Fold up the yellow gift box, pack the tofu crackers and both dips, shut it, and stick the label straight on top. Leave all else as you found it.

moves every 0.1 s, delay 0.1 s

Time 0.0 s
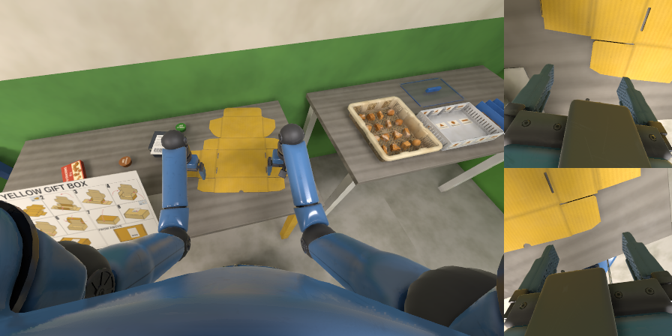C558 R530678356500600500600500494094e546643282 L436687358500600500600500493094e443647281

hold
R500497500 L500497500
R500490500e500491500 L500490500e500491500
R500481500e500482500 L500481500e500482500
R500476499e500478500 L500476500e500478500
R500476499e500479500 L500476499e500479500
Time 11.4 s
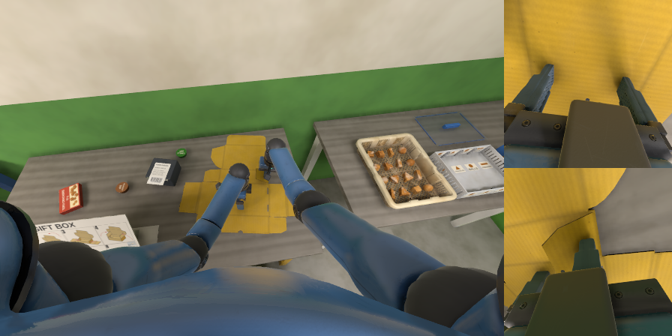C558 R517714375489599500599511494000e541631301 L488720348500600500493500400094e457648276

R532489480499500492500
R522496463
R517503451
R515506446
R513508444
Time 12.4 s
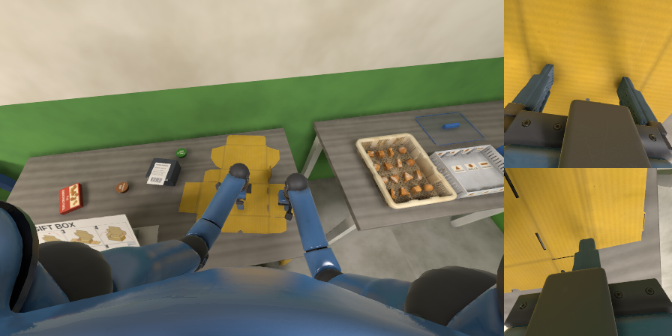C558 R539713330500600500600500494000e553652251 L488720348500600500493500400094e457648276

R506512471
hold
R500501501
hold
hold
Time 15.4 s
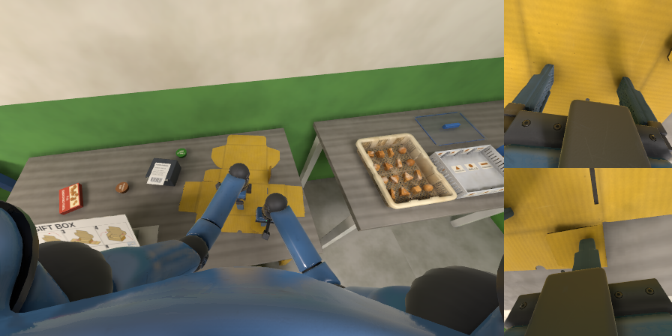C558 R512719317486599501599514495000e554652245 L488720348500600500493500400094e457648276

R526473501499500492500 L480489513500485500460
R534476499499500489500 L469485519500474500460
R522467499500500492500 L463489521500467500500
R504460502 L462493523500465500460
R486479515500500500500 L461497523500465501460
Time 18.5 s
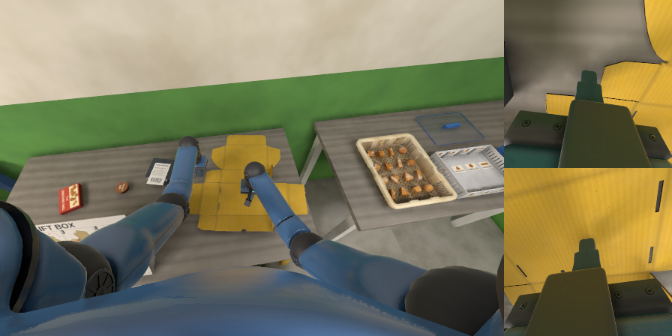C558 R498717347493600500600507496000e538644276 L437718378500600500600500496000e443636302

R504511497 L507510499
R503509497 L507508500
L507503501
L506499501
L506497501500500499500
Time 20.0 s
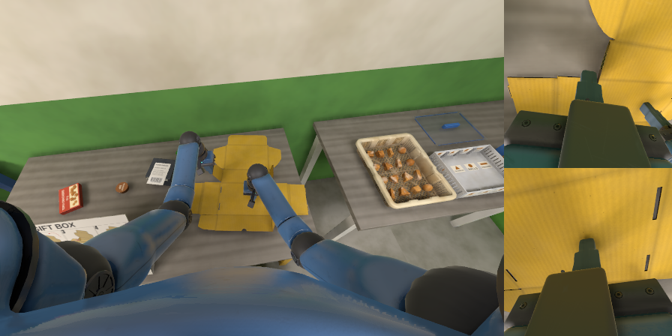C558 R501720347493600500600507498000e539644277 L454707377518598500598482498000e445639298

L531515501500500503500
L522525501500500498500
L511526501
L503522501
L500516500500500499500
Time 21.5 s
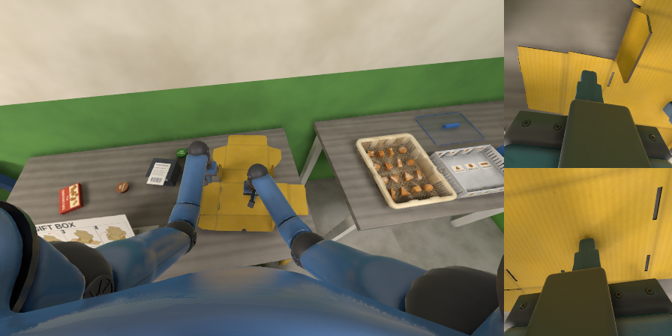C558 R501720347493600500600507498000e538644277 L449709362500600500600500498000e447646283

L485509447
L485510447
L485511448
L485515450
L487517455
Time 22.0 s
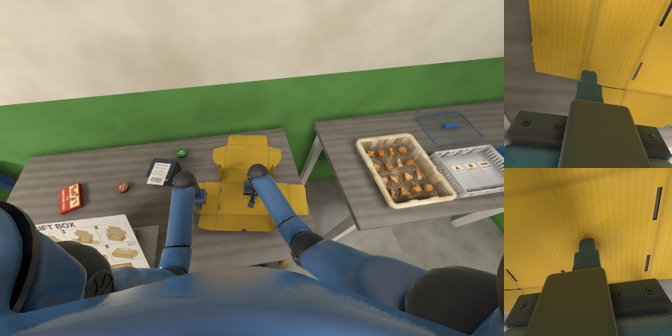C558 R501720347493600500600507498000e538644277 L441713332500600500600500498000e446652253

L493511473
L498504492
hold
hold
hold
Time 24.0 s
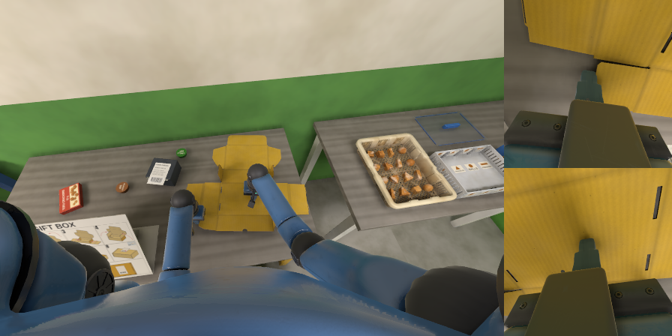C558 R501720347493600500600507498000e539644277 L441717320500600500600500498000e447651241

L517482500499500482500
L521486500499500485500
L527491500499501495500
L531494500500501505500
L535498501500500509500
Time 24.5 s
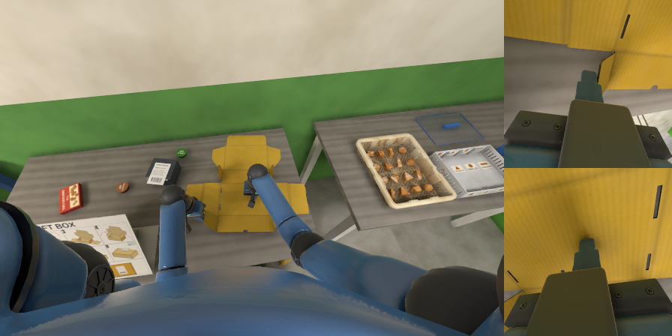C558 R501720347493600500600507499000e539644277 L450708320522598499598478498000e448651242

R500509499500500500500 L536505500500500508500
L531517501500500503500
L523526502500500498500
L511526502500500497500
L503522502
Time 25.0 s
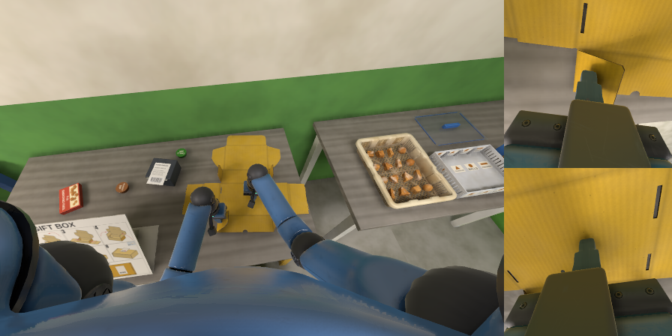C558 R501720347493600501600507499000e538644277 L466712319512599500599488498000e444651242

L499516500
R500508499 L497508500
R500503500 L493491501500500502500
R502496500499499500500 L486477502499500505500
R504486495500488500500 L474473503500500508500
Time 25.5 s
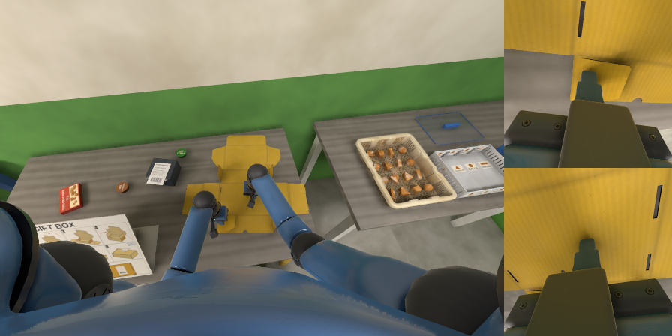C558 R501720347493600500600507499000e538644277 L466718319513599500599487498000e444651241

R505477489501475499500 L465475501500500511540
R508477482501468499500 L477467499500500508540
R509480479501465499540 L496459501500502503540
R511484477500465499540 L512476509500515501540
R512486476500465499540 L521500519500528501540
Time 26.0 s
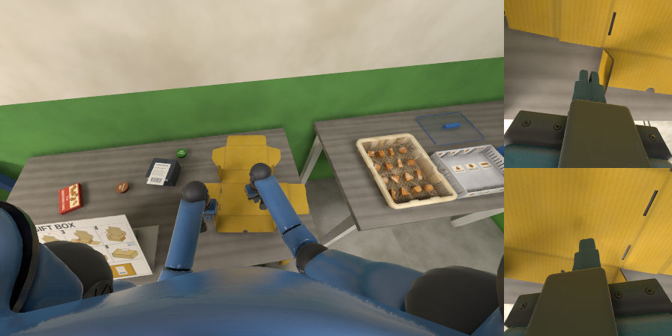C558 R504710340495600499590505543000e542648269 L456700320501600500600499497010e445651241

R513487474500464499540 L525511524500534500540
R514488473500464499540 L527512524500535500540
R518490472499465499540 L527512523500535500540
R523493472499465499540 L526512522500534500500
R528499473499466500540 L526512522500534500500
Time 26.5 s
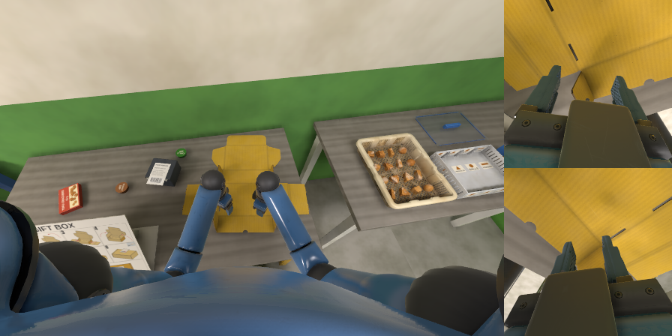C558 R512703325498600496544504590048e548651255 L469704331499600500580500440082e447652254

R529503476499469500532 L526512523500535499500
R518503486499481500500 L525513523500535499500
L525514522500534500500
L524517521501533500500
R500500501 L521519519501530499500
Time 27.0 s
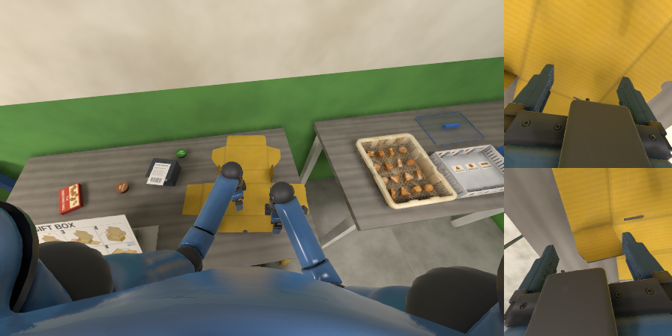C558 R523703316500600495502505600094e553652245 L483711344499600499526499403093e454649270

L512512511500518499500
L504503503
hold
hold
hold
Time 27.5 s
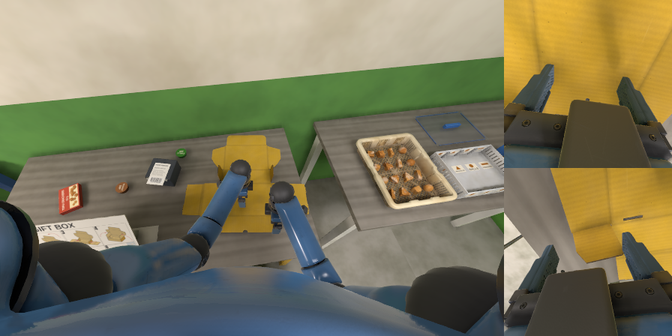C558 R523703316500600494502506600094e553652245 L489716349500600500498500400093e457647276

hold
hold
L500499499
L500499499
hold
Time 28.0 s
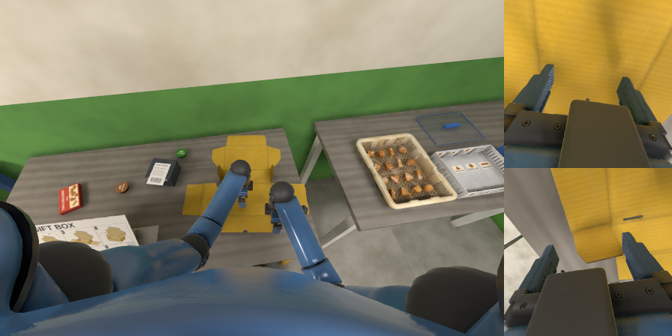C558 R523703316500600494502506600094e553652245 L489716348500600500498500400093e457648276

hold
R500510501499499500500 L499506500500499500500
R500520503498499500500 L499511499500498500500
R501522503498499500500 L499512497
R501518504498499500500 L499510497
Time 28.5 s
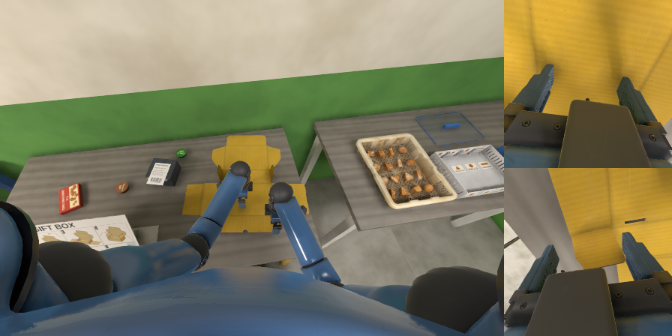C558 R523707316500600493501507600094e553652246 L489719348500600500499500400093e457648276

R500511507 L498509496
R500502512 L497512494
R500491514502500500500 L497513494
R500483515504500500500
R499479520506500500500
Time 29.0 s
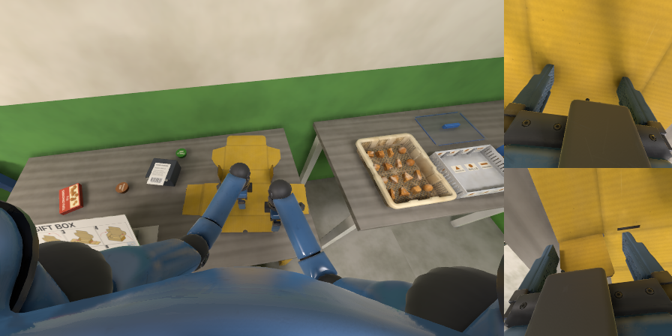C558 R523711321500600492500508600094e551651251 L489720349500600500500500400093e457648277

R499478525507500500500
R499481531507500500500
R499487534507500500500
R498494535507500500500 L497513493
R497500532506500500500
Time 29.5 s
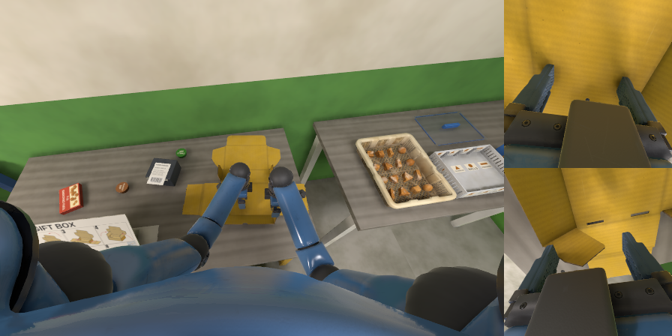C558 R523700334500600503500497600094e549651258 L489720349500600500500500400093e457648277

R498505527502500500500
R499510521497500500500
R500515513496500500500
R500518505496500500500 L497509494500500501467
R501516499 L497492496
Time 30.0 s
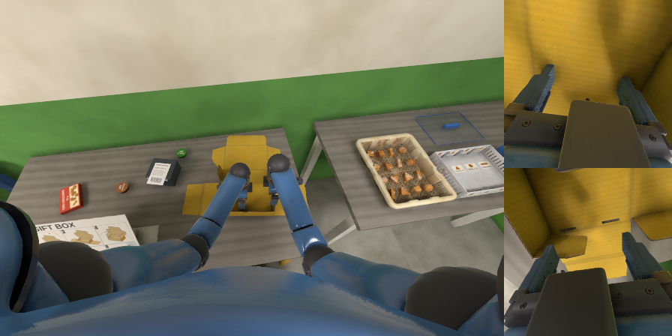C558 R522701347500600502500498600094e546648270 L489720349500600500500500400093e457648277

R501514496 L497471498500500500460
L496450497501500500460
L492445486500500500462
L489457470
L488473457
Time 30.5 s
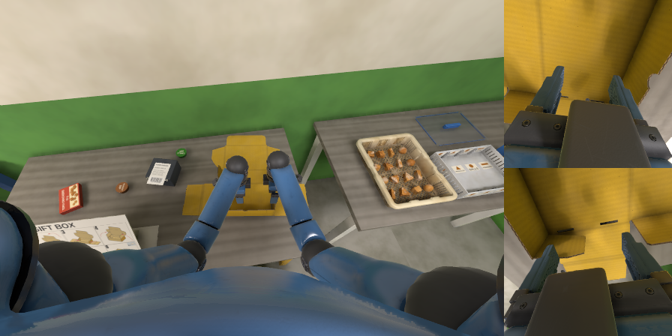C558 R522702347501600498500502600093e545647272 L486702345500600500500500400059e455649271

L491490456
L494505466499501501490
L497522483
L499532497500500500460
L500523502
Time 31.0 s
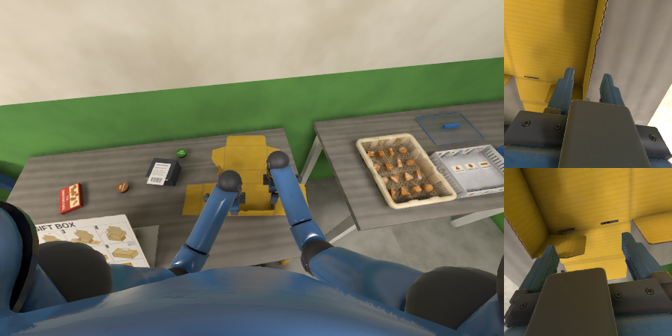C558 R522702348501600499500501600093e546647273 L482700327500600500499500400040e448652256

L500508501
hold
L500501500
L500504500
L500508500
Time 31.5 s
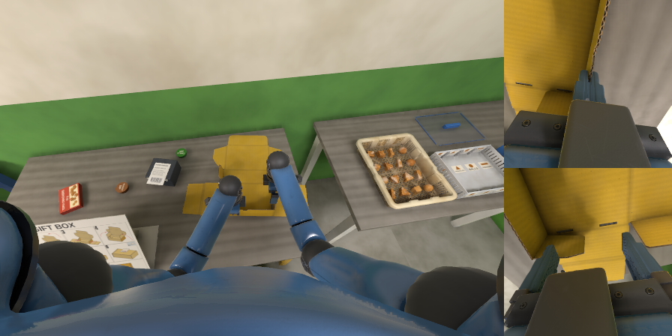C558 R522702347501600499500501600093e545647272 L482706327500600500499500400002e448652255

L500509500
hold
hold
R504500505501501501500
R506489518501502501500 L500509500
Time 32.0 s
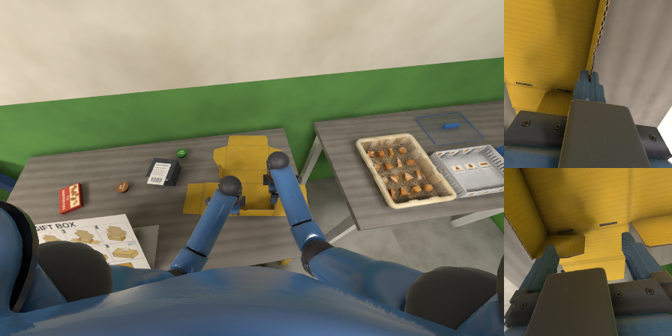C558 R522702348501600499500501600093e546647273 L482706327500600501499501400002e448652255

R505485539503501500500 L500509499502500500500
R502491553503500500500 L501509498503500500500
R501499557 L501508499502500500500
R501506553503500500500
R501518535504500500500 L501508500
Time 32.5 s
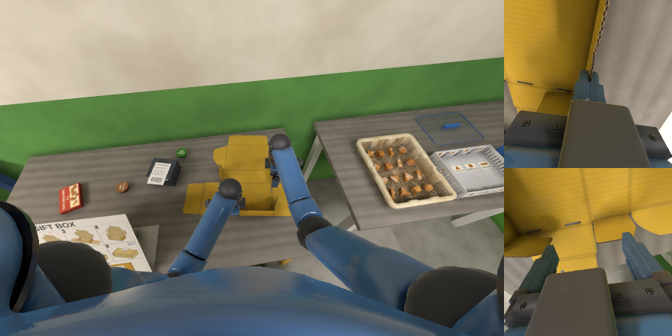C558 R525698368500600501502499600094e543639290 L482706327500600505498505400002e447652253

R501529515505500500500
R500530502504500500500
R500524496503500500500
R500513492
R500503489
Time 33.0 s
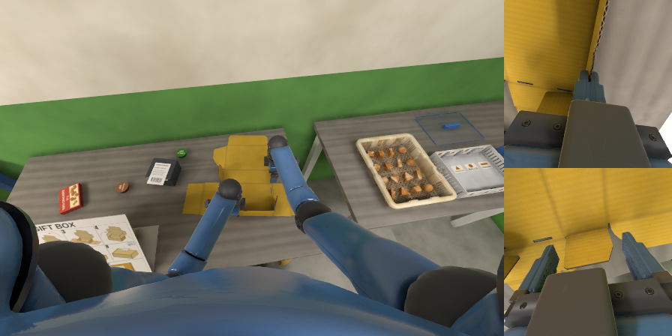C558 R525710376500600508502492600094e542635296 L482706326500600505498505400002e447652252

R500492487498500500500
R500484485496500500500
R500481479494500500500
R500482473492500500490 L501508500500500500500
R500486468491500500500
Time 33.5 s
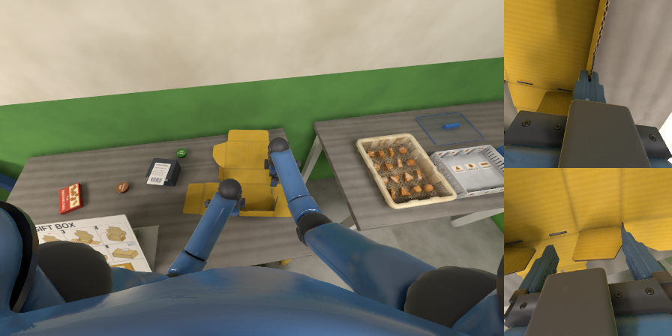C558 R524704368500600505502495600094e543640288 L482706326500600504497504400002e447652252

R500494464490500500500
R500501466492500500500
R500507470493500500500
R500512474496500500500
R500515478500500501500
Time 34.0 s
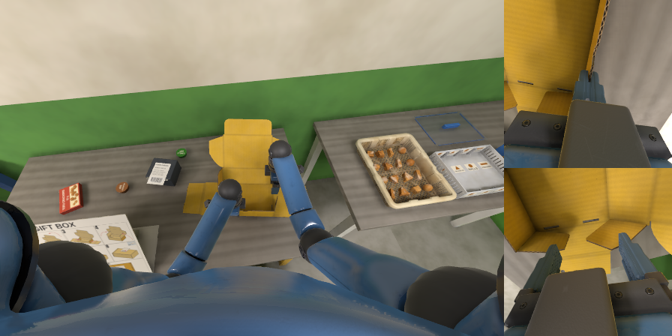C558 R524697355501600499502501600085e545645279 L482706326500600505497505400002e447652252

R501515486502500501500
R501514494502500500500
R499512499500500500500
R498512500498500500491 L501508502498499500528
R498516499 L502506504496499500500
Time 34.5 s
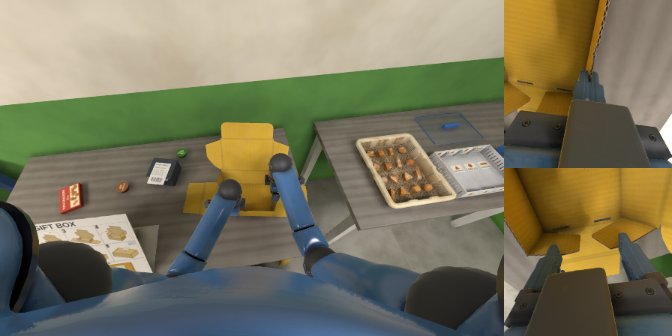C558 R524699348501600507502493600084e547648269 L482706327500600506497506400002e447652253

R500521498 L502503505495499500500
R501521498 L502501505496499500500
R501519499 L502499504
L500493504
L498488504
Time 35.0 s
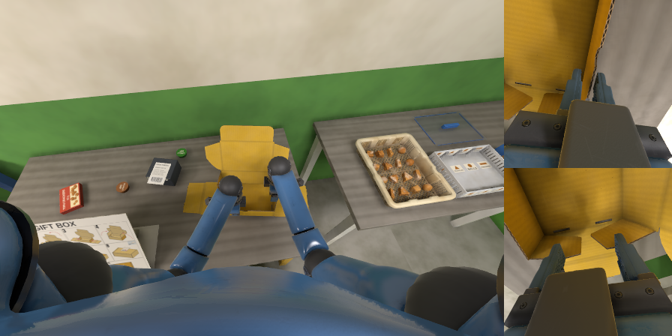C558 R523701348501600509502491600074e547649268 L482706328500600501498501400028e448652256

L497481504
L496475504499498500510
L492480510499486500500
L488489516499474500500
L485496520499468500500
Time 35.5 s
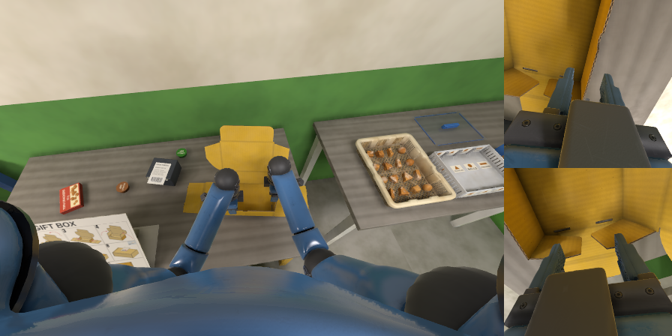C558 R523701348501600509502491600074e547649268 L480695329500600501507501400040e449652258

L484500521499465500500
L485502520499465501500
L485502520500465501500
L485503519500465500500
L485504520500465500500
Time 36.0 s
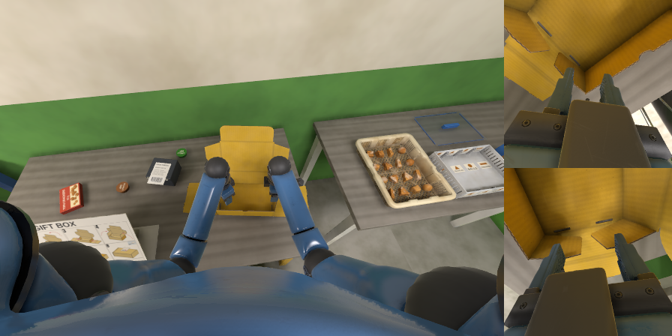C558 R523701348501600509502491600074e547649268 L471693338500600500566500425040e450651264

L485504520499465500500
L485506520499466500500
L485510519500467500500
L487512517500470500500
L493508512500481500500
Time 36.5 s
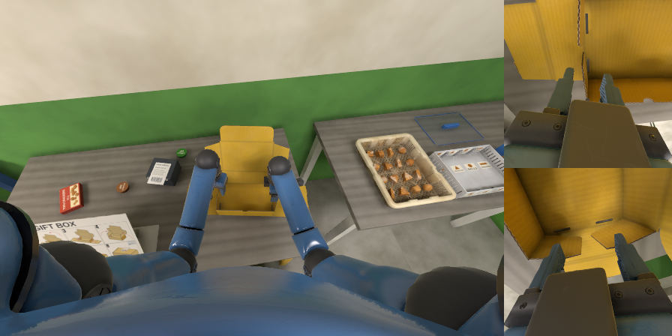C558 R523701348501600509502491600074e547649268 L463696346500600500598500482040e449650270

L498504506
hold
hold
hold
hold
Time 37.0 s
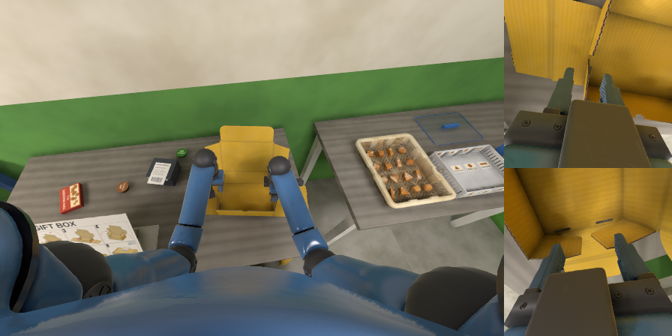C558 R523701348501600509502491600074e547649268 L461697349500600501600500498040e449650271

L501503505
L501504506
L501504507
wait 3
R501518500495500501489
R501518499495500501481
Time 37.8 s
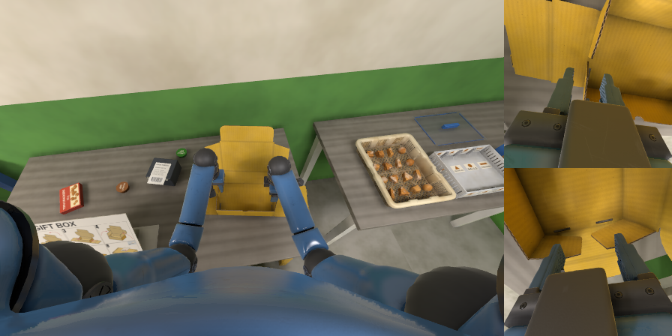C558 R523701348501600509502491600074e547649268 L461698350500600501600500498040e449650272

R501519498494499501500
R501517498494499501483
R501514499494500501500
R501513499495500501500
R501513499494500501500
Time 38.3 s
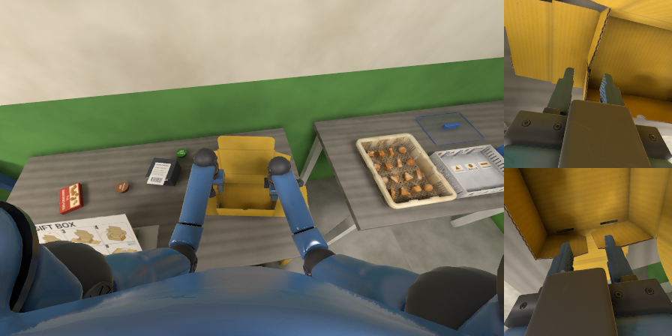C558 R523702346501600504502496600048e547649268 L461698349500600500600500498040e449650271

R501513498494500501500
hold
R501513499497500501500
hold
hold
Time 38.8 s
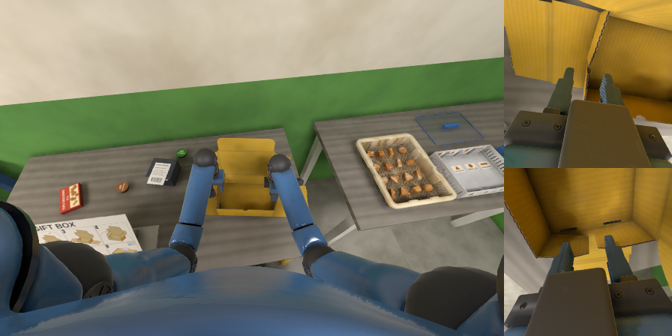C558 R523702345501600499502501600047e546648270 L461698349500600500600500498040e449650271

R502514499497500501497 L502521501499501501500
R501514498496500501500 L503542500499501501485
R501514498 L504549500499501500500
L505545501500501500460
L504527501500500500500
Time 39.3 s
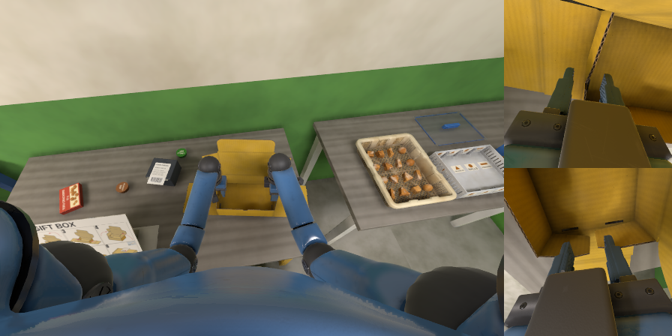C558 R523703345500600497502503600042e546648271 L462712348500600499600500497040e450650271

L502509501
hold
hold
hold
R501511499 L500502501
R501503500501500500500 L499507500
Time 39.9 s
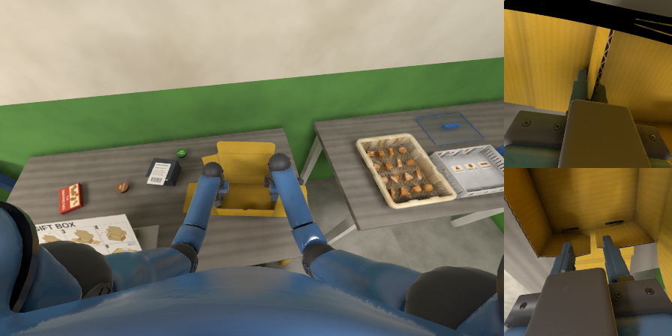C558 R523703345500600497502503600042e546648271 L463719348500600499600500497006e450650271

R500494502502503500497 L499512499
R500487504502514500500 L499513499
R501485504501525500500
R502489504500532500500
R502492505500535500500
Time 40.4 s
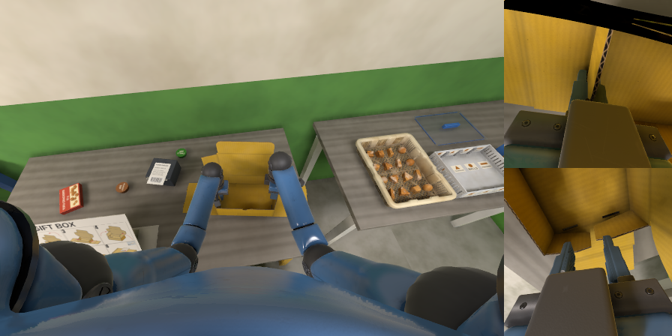C558 R523698345500600500522500598039e546648270 L463719349500600500600500497006e449650272

R503494505500535500500
R504495504500536500500
R505496504500536500500
R504498504500535500500
R502502502500535500500
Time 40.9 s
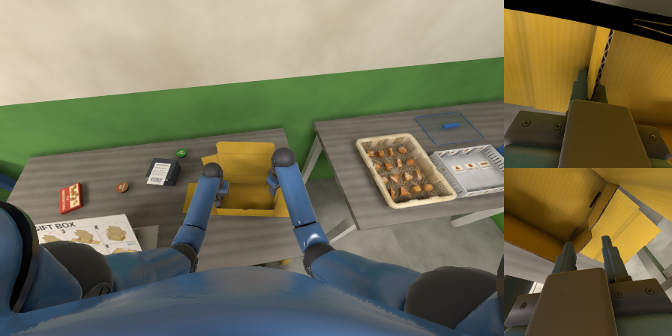C558 R525694346500600500574500568039e546648271 L463719349500600500600500497006e449650271

R500506501500536500500
R499510500500535500500
R498511501499531500500
R498508502499519500500
hold
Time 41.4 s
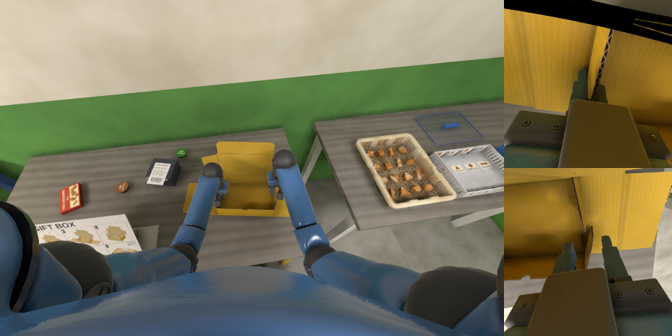C558 R526697346500600500600500502039e547648270 L463719349500600500600500497006e449650271

hold
hold
R500501502500500500500
R500503502
R501516502
R501529502500500500486
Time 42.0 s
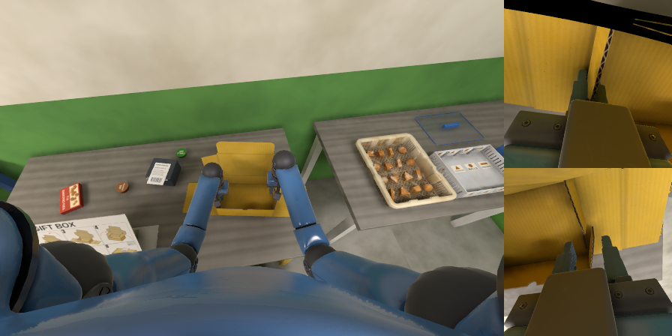C558 R526698346500600500600500496039e547648270 L463719349500600500600500497006e449650271

R494532501
R488529502500500500461
R490517502
R496506502
hold
